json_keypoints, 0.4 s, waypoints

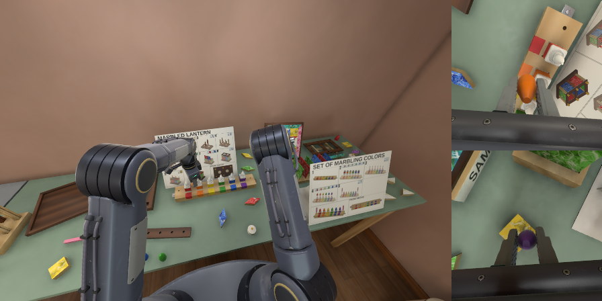R 518 -421 71, 12 -26 -96, -89 -46 2, 24. L 506 40 140, -1 -1 -100, 95 30 -1, 24. Base. Camera 55 -19 735, 72 -16 -67, -21 -98 0
{"right": {"points": [503.6, -389.4, 186.2, 537.3, -410.8, 70.9, 498.2, -431.4, 71.7]}, "left": {"points": [507.1, 40.8, 260.3, 527.5, 46.7, 140.1, 485.2, 33.3, 140.5]}, "base": [0.0, 0.0, 0.000]}

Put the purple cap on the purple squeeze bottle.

{"right": {"points": [503.4, -390.0, 186.2, 535.1, -412.3, 70.9, 500.5, -430.9, 71.7]}, "left": {"points": [535.7, 26.8, 255.3, 546.3, 41.2, 135.0, 523.5, 10.2, 135.5]}, "base": [0.0, 0.1, 0.000]}
